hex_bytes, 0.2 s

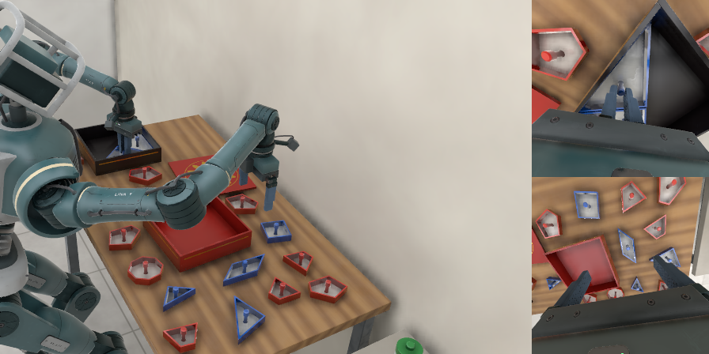R 53 862 1241, 0 100 1, 53 1 -85, 110. L -366 1055 1706, 0 100 0, -84 0 54, 13. Base. Camera 1103, 5 55 84, 100 -9 0

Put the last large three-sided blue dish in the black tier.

8008008008008008000007FE7FD809800800800C65800800800
